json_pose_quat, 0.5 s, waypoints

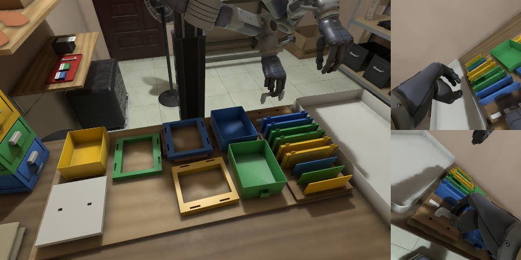R 339 266 127, 9 1 -100, 100 1 9, 8, tips 15 35 124, 25 58 125, 7 58 125, -10 40 59, -21 39 53. L 446 346 281, 18 0 -98, -98 0 -18, 16, tips 15 -31 125, 24 -62 125, 6 -62 125, -10 -40 66, -22 -39 60. Base. Camera 980 -164 627, -70 12 -70, 19 98 -2
{"right": {"position": [0.339, 0.266, 0.127], "rotation": [0.031, 0.702, 0.711, 0.034], "gripper": 0.008, "thumb": [0.015, 0.035, 0.124], "index": [0.025, 0.058, 0.125], "middle": [0.007, 0.058, 0.125], "ring": [-0.010, 0.040, 0.059], "little": [-0.021, 0.039, 0.053]}, "left": {"position": [0.446, 0.346, 0.281], "rotation": [0.063, -0.706, 0.703, -0.063], "gripper": 0.016, "thumb": [0.015, -0.031, 0.125], "index": [0.024, -0.062, 0.125], "middle": [0.006, -0.062, 0.125], "ring": [-0.010, -0.040, 0.066], "little": [-0.022, -0.039, 0.060]}, "base": [0.000, 0.000, 0.000]}

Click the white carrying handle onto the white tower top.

{"right": {"position": [0.374, 0.178, 0.196], "rotation": [0.031, 0.705, 0.708, 0.028], "gripper": 0.000, "thumb": [0.017, 0.057, 0.116], "index": [0.021, 0.047, 0.122], "middle": [0.006, 0.048, 0.120], "ring": [-0.010, 0.041, 0.057], "little": [-0.021, 0.040, 0.052]}, "left": {"rotation": [0.060, -0.706, 0.703, -0.061], "thumb": [0.015, -0.031, 0.124], "index": [0.023, -0.062, 0.125], "ring": [-0.010, -0.041, 0.065], "little": [-0.021, -0.039, 0.060]}}
